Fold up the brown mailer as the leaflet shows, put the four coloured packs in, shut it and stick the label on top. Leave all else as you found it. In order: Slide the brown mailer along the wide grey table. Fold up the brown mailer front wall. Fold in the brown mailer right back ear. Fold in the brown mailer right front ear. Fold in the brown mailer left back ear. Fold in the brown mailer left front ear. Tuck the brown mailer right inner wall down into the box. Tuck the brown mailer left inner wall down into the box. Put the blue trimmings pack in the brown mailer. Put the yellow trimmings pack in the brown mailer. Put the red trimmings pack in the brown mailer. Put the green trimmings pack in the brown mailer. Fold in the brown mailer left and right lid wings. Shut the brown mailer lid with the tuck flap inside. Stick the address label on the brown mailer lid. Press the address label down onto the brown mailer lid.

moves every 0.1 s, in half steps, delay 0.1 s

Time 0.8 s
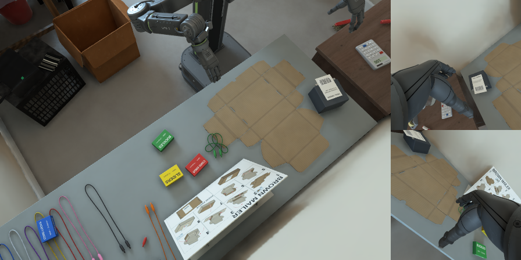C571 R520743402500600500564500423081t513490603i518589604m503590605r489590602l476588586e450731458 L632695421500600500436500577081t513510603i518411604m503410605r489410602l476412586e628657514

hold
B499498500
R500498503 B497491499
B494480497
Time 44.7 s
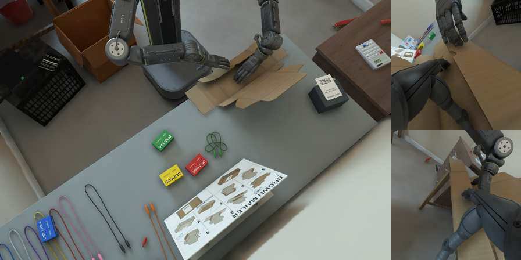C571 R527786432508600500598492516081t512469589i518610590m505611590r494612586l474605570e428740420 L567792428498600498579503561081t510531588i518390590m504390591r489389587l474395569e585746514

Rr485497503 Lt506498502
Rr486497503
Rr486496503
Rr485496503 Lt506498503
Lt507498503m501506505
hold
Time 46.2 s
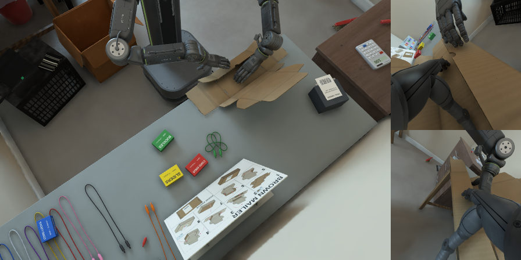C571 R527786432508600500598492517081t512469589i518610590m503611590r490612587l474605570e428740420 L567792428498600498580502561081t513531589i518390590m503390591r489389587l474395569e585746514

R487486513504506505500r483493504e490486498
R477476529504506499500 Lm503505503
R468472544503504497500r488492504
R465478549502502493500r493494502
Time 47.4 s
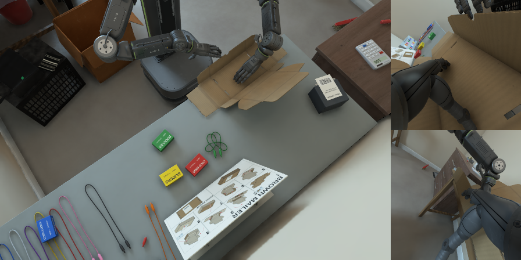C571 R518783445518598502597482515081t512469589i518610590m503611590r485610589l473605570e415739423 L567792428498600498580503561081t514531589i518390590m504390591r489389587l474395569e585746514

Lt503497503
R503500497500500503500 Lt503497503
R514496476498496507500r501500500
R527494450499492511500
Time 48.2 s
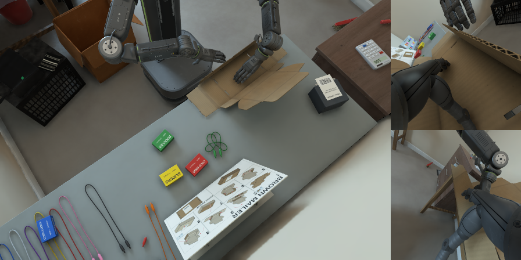C571 R523783436510599502598489519081t512469589i518610590m503611590r489611588l475604571e422737420 L567792428498600498579503561081t513531589i518390590m503390591r489389587l474395569e585746514

R531536459497500513500
R523540471498502510500l499502498e542506495
R515536483r496502499
R510530490499502508500l500501499 Lt504497503m502504502
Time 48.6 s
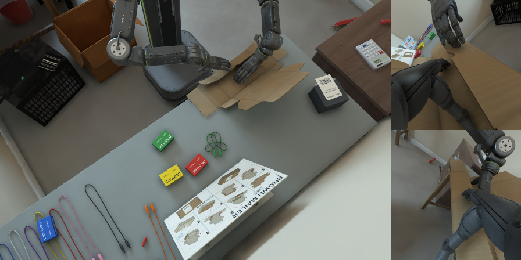C571 R528786429505600501598494521081t512469589i518610590m506612590r497610587l474605571e430738419 L567792428499600498579502561081t512531589i518390590m503389591r489389587l474395569e585746514

Rm497498502r492500502
Rr490500503
Rr489499503 Lm503504503
Rm496497503r488499503
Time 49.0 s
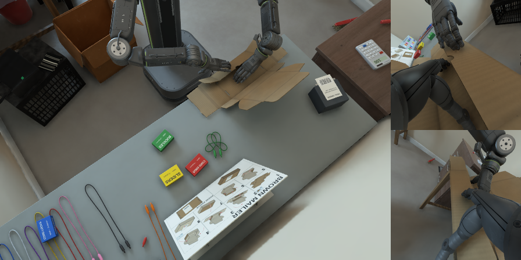C571 R528787428508600500597492521081t512469589i518610590m507612589r498612586l474605570e430738419 L567792428499600498579502561081t512531589i518390590m503389590r489389587l474395569e585746514

Rm495497503r487499503
Rr486499503 Lt505497503
Rm494496503r485499504
Rm494496503r485498504
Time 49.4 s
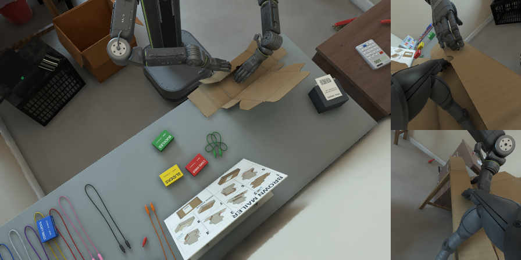C571 R529787428508600500597492522081t512469589i518610590m506612590r496612586l474605570e430738419 L567792428499600498579502561081t512531589i518390590m503389590r489389587l474395569e585746514

Rm494496503r485498504 Lm504505503
Rm495496503r485495504
Rm496495503r485494505
Rr485493505 Lt505496504
Rr485492505
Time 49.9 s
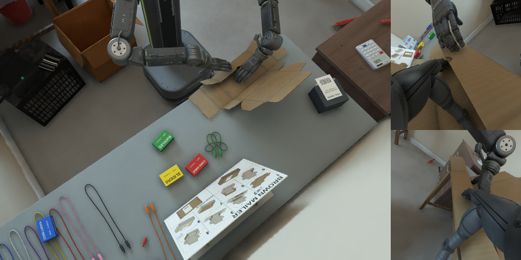C571 R529787428508600500597492522081t512469589i518610590m502612591r492614586l474605570e430738419 L567792428499600498579502561081t512531589i518390590m503389590r489389587l474395569e585746514

Rr485492505 Lm504506504
Rm498495503r485491505 Lt506496504
Rr485491505
Rm499496503
Rr485491506
Rm500496503r485490506
Rm500496502 Lm502506504
Rr485489507 Lt506496503
Rm500497502 Lm501507503
Rm501498502
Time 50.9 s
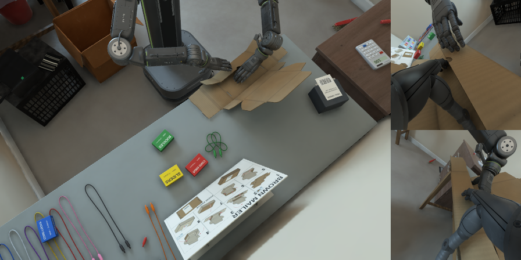C571 R529787429508600499597493523081t512469589i518610590m502609592r490613586l474605570e430738419 L567792428499600498580502560081t513531589i518390590m504389591r489389587l474395569e585746514

Rm501498501r485488508
Lm502506504
R501510494503504510500m501500500r486486509
R498492494503500507500m500502499
R493478501504498505500m500503498r487485509 Lt504495504
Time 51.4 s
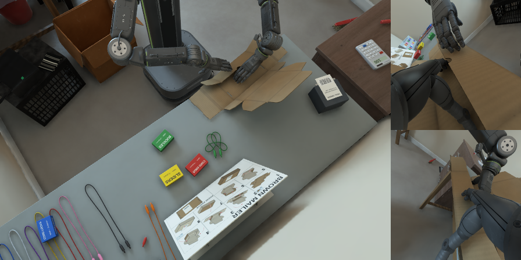C571 R529787428508600499597492523081t512469589i518610590m503608593r488613586l474605570e430738419 L567792428499600498580502560081t514532588i518390590m504390590r489389587l474395569e585746514

R480472513506500501500
R471474528506502498500r490489505 Lm501506504
R466480538505504496500r494494503 Lt502495504
R467488539503502495500r497497502 Lt501495505
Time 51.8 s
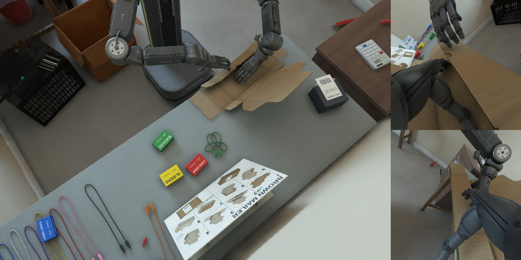C571 R527783430509600501596491525081t512469589i518610590m503610591r479602593l472605570e427737419 L567792428498600498580502561081t515532588i518390590m505389590r489389587l474395569e585746514

R470496537504502492500r499499500 Lm500506505
R474504534504500492500r500501499 Lt501495505
R475508530502500490500r501504498 Lm500506504
R480508523502500493500r505507496
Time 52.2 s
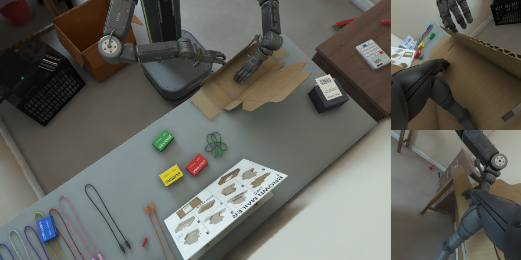C571 R522782436514599503596486524081t512469589i518610590m503611591r479601594l472605570e420736421 L567792428498600498580502561081t514532589i518390590m504389591r489389587l474395569e585746514

Rr506506496 Lt501495505m499505504
R495502507r505505496 Lt500495504
Rr503504497
Rr504503498
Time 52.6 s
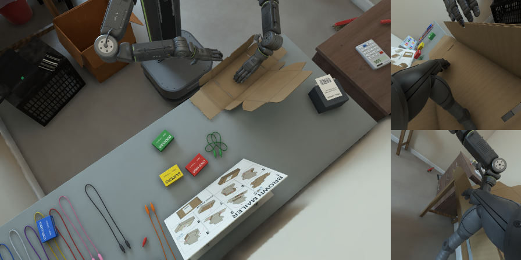C571 R519783439517599504596483523081t512469589i518610590m503611591r486608590l474605569e417737422 L567792428498600498580502561081t514531589i518390590m504389591r489389587l474395569e585746514

Lm500505503
R503500497
R515496480499498506500 Lt500495504m499505503
R531492459497498513500
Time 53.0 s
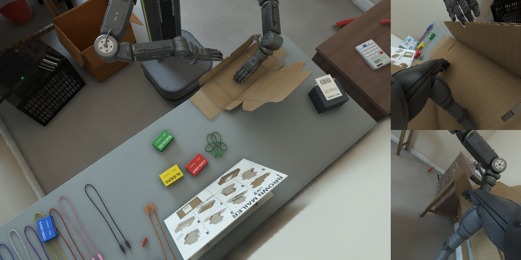C571 R519783439517599504596483524081t512469589i518610590m503611591r489611588l474605570e418737422 L567792428498600498580503561081t513531589i518390590m504390591r489389587l474395569e585746514

R541496446497498515500
R547506444496498514500
R544518449496500514500
R536524458496500514500
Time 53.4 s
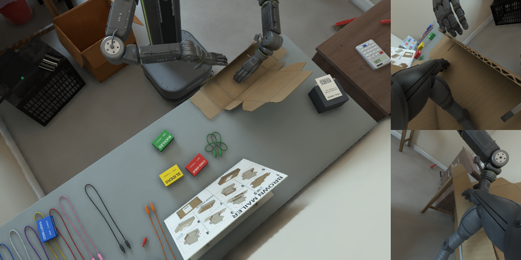C571 R526783430509600502596491525081t512469589i518610590m503611591r491611588l474605570e428737419 L567792428498600498580502561081t513531589i518390590m503390591r489389587l474395569e585746514

R522518477498502510500 L498514504502502499500t500494505
R509510495498504504500r497501499 L497514505502504499500
R501506507498506501500r496502499 L493514508
R497506513500508503500e499494498 L495514509503506500500t500494505
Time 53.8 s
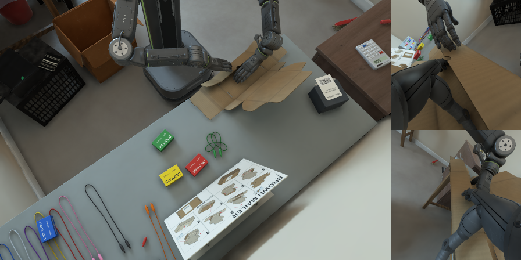C571 R529785427504600501597496525081t512469589i518610590m504611591r493609588l474605570e432737418 L567792428499600498580502560081t513531589i518390590m502390591r489389587l474395569e585746514

R497504515500508503500r495502499 L493514511503506500500m503504503
R495504517500508503500 L493514511503508500500
R495502517501508502500r495501500 L492514512502508499500
R494502518501506502500r496500501 L492514512502508499500m505505503
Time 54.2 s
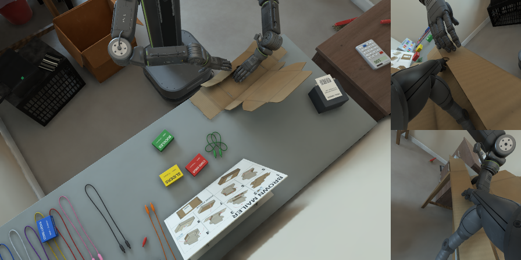C571 R528785429505600500598496520081t512469589i518610590m503611591r490612586l474605570e430737418 L566792429498600498582502557081t511531589i518390590m500389591r489389587l474395569e585746515

R494502518501506502500 L492514512502508499500
R494502518500506503500 L492514512503508500500t503495505m506505504
R494504518500508503500r500498502 L492514512t504495505
R493502516 L492514512503506500500t505495505m506506504
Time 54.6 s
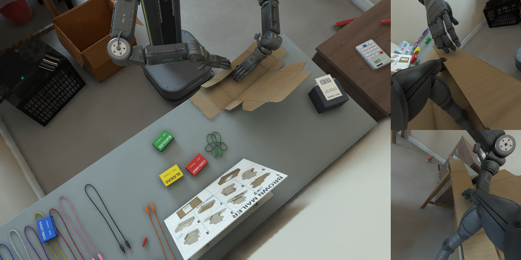C571 R528785431505600500598495517081t512469589i518610590m503611591r487613586l474605570e430737418 L565792430499600498584502554081t510531589i518390590m501388590r489389587l474395569e585746515

R496502511501504502500r501497502 Lt506495505m506507504
Rr501497502 L493514508t508495505
Rr501497502
Rr500497502 Lt509495504m505508504
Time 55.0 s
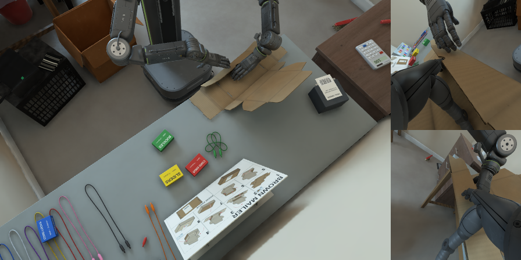C571 R527786433504600500599496515081t512469589i518610590m503611591r489612587l474605570e429737419 L565792431499600499585502552081t509531589i518390590m503388590r489389587l474395569e585746515

Lt509495504
Lt509495504
R502502496 Lt509495504
R504502486500494503500
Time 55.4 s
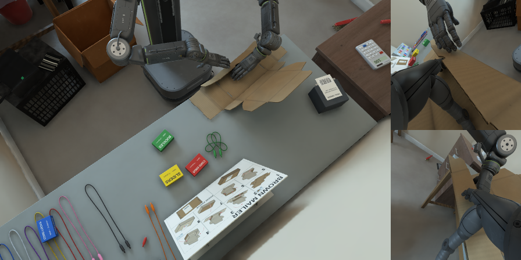C571 R527786433504600501599496515081t512469589i518610590m503611591r490611588l474605570e429737419 L564792431498600499586502552081t512531588i518390590m504389590r489389587l474395569e585746515

R508502478500490503500
R510502471501488502500 Lm504507505
R511502468500488500500 L498514507502500499500m503507505
R512504467500490500500r496500501
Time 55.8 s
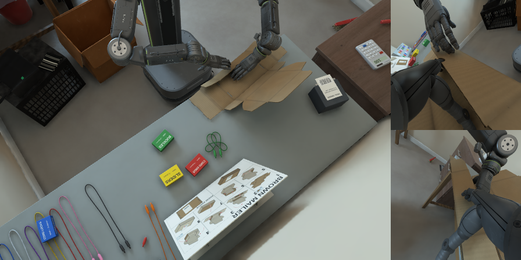C571 R528786430504600501597496522081t512469589i518610590m505611591r496608589l474605570e431737418 L564792431498600499586502552081t513531588i517390590m506389590r489389587l474395569e585746515

R512504470498494501500r491501500 Li501500499m501507505
R510504477500498503500m497500500r488502500 Li502499499
Rm497501500r487503499
Rr485504499 Li504498498m502508505
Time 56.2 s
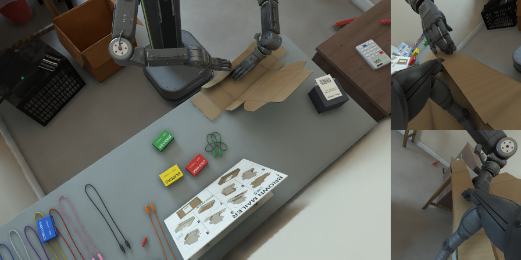C571 R529786427505600501596495528081t512469589i518610590m507610591r498607589l474605570e432737418 L565792431498600499585502552081t513531588i515391591m504389590r489389587l474395569e585746515

Rr484505499 Li505498498
Rr483505498 Li506498498
Rr482506497 Li506497498m502508505
Rr480506497 Lt506495505i506497498
Rr479507496 Li507496497m501509505
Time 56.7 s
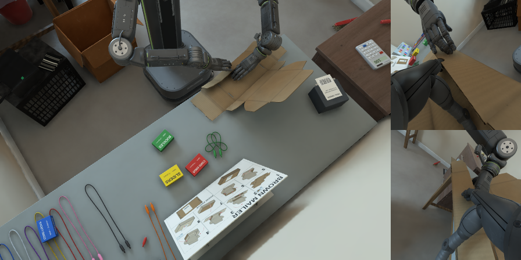C571 R529786427505600501596495529081t512469589i518610590m507611591r498607589l474605570e432737418 L565792431498600499585502553081t513531588i516391590m504389590r489389587l474395569e585746514

Rr478507496
Rr477507495
Rr475507495
Rr474507494 Lt505494504i507497498
Rr473507494
Rr472508493
Rr470508493
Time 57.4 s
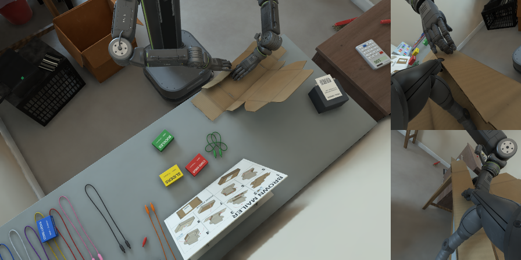C571 R529786427506600501596494529081t512469589i518610590m507612590r498609588l474605569e432737418 L565792431498600500585502553081t513531589i518389589m504389590r489389587l474395569e585746514

Rr469508493 Lm501510505
Rr469508492
Li506499499
Lt504495505m501510506
Rr469507492
hold
Rr469508491
hold
hold
Rr469506493
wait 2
Rr469505494 Lt504494504
Lm500511505
Rr469504494
Lm500511506
Rr469503495l500500499
hold
Li505499498
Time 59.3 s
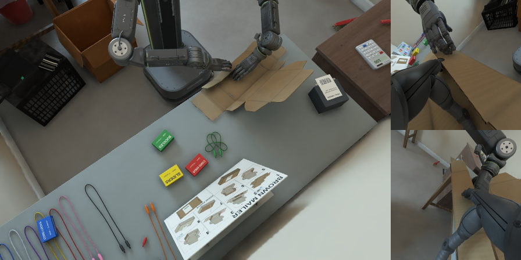C571 R529786426506600500596494529081t512469589i518610590m507613589r498612586l474605570e431737418 L565792431497600500585502553081t513531588i518390590m504389590r489389587l474395569e585746514

Rl499501498
Rr470503496
Lt503495505
Rr470502496 Li505496498
Rl499502497
hold
Rr470502497
Rl499502497 Lm500512506
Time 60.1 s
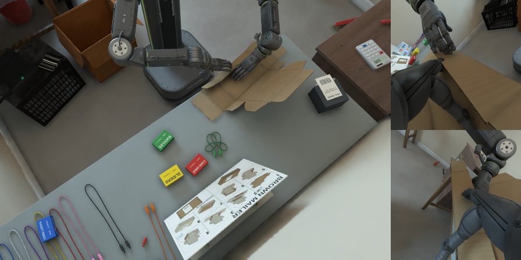C571 R529785427506600500596494529081t512469589i518610590m507613590r497612586l474605570e431737418 L565792431498600500585502553081t513531589i518389590m503389590r489389587l474395569e585746514

Rl499502496
hold
Rr470501498
Rl499502496
Rl499502496
R500500500503508503500l500500499
R488488514503508500500l500500501 Li506499498
R477480526503508495500r471500498
R468476536503506495500m498499500
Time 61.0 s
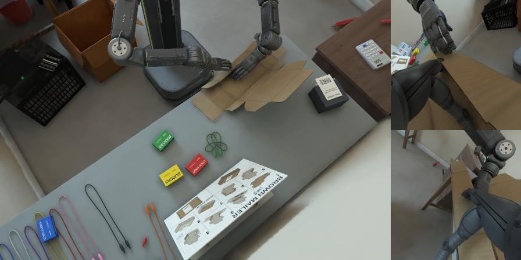C571 R528785428507600501596493528081t512469589i518610590m505612590r491614586l474605570e430737418 L565792431498600500585502553081t513531589i519389589m503389591r489389587l474395569e585746514

R465484539505506493500 Li502499499
R466492538504504492500r493497500l503500500 Li497501501m502512506
R469502535504502492500r496497501l503500500 Lt504494504i495501502m503511506
R472508533502502490500r498496502
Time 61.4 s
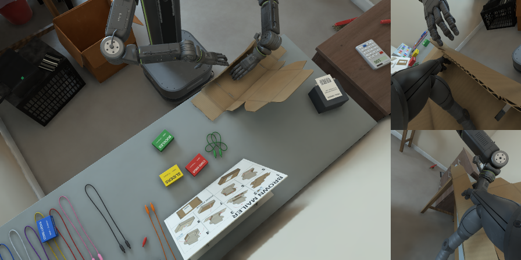C571 R522782434513599503596487525081t512469589i518610590m503611590r475613585l469605569e421736420 L564792431498600498586502552081t513531589i521389588m501390591r489389587l474395569e585746515

R480508526504500492500r500496502l502500500 Lm504511506
Rr503497502l502500500
R495502507r510499502l502500500
Rr511500501 Lm504510506
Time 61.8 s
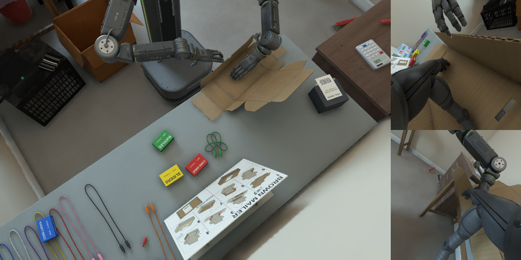C571 R519783438517599504595483525081t512469589i518610590m503611590r477611587l469605570e417737422 L564792431498600498586503552081t513532588i518390590m502390591r489389587l474395569e585746515

Rr509501500l502501500 Lm505510506
Rl503501499 Lt503494505
R498492501
R487454497r501500500e487472497
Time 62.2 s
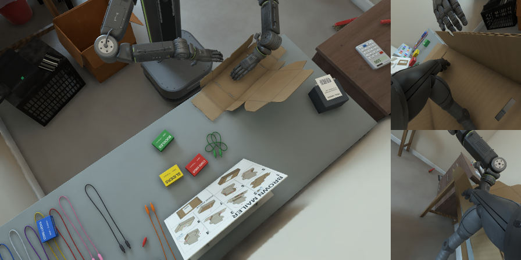C571 R519783438517598505595483525081t512469589i518610590m503611590r489611588l473605570e417737422 L564792431498600498585503552081t513531588i518390590m502390591r489389587l474395569e585746515

R480416488498500501500
R486406454498500510500 Lm505510505
R504422419495500519500
R522440393494500525500 Lm506510505
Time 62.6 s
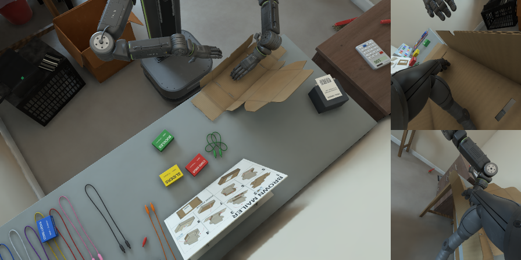C571 R517771434514599503596486525081t512469589i518610590m503611590r489611588l474606569e416730420 L564792431498600498585503552081t513531588i518390590m503390591r489389587l474395569e585746515

R535452384494498525500 Lt502494505m505509505
R548470384495494519500 Lm505509505
R559490385496490511500 L499510506
R569512391498486504500e608504485 L503490503503496497500
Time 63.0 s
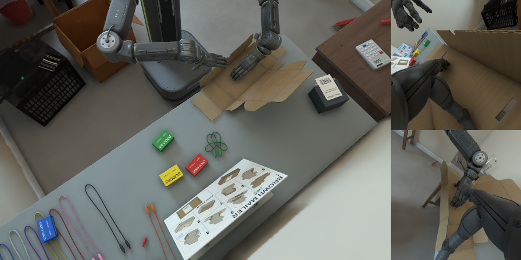C571 R523764414501600501596499527081t512469589i518610590m503611590r489611588l474606569e430727416 L564792431498600498585503552081t514532588i518390590m504390591r489389587l474395569e585746515

R569532398498484501500e609510492 L509468498503490497500e510478497
R554566423e590524500 L518466488503478497500m502508504e510474497
R535596454e560538508 L525472480502468499500t499500500m501500500
R515616480 L528492477502464499500t498504497i499500500m499493496
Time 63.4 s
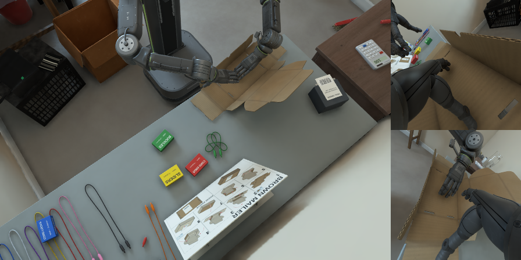C571 R533768399500600501594500534081t512469589i518610590m503611590r489611588l474606569e443729416 L566789430499600499582501557081t515526593i519390590m507398596r489389587l474395569e587744515

R505618493 L525506477502466499500t498505496m498492495
R502602499 L517524483500476497500
R498578501497500500500 L509534492m497497498
R500546503 L503530500
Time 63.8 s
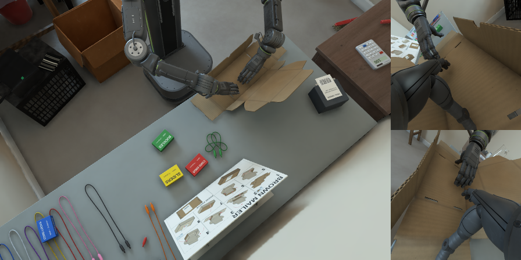C571 R535787396500600501594500535081t512469589i518610590m503611590r489611588l474606569e448737418 L570789426500600500570500571081t513530590i518390590m506391591r489389587l474395569e587743515

R500522503
hold
Rm501499502
Lm499501502
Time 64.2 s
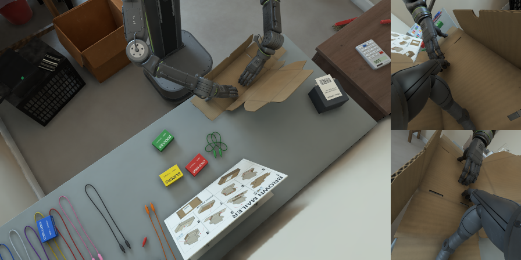C571 R535792396501600500594499535081t512468589i518610589m502611589r489611588l474606569e448739418 L571792426500600499568501573081t512531589i517389590m504388589r489389587l474395569e586744515

hold
R495506507 L497506503503502500500m499502502
R490506513500504503500 L494506505503506500500m499502502
R484506521500508503500m501497503 L492506509502510499500
R479506525501510502500t501501500m503496503 L489506512502510499500m500502503
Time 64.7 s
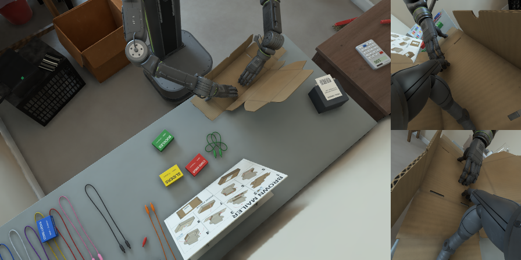C571 R534792397501600500594499533081t511469589i518610589m502613589r489611588l474606569e446739418 L570792426499600499570501571081t513531589i517389590m501388590r489389587l474395569e586745515

R477506526501510502500t502501500 L487506513502512499500m502503503
R477506526501510502500t503501500m503495504 L487506513502512499500
R479506528500510503500m502494504 L487506513502512499500t501500500m503504503
R479506528500510503500t503500501m502494504 L487506513502512499500
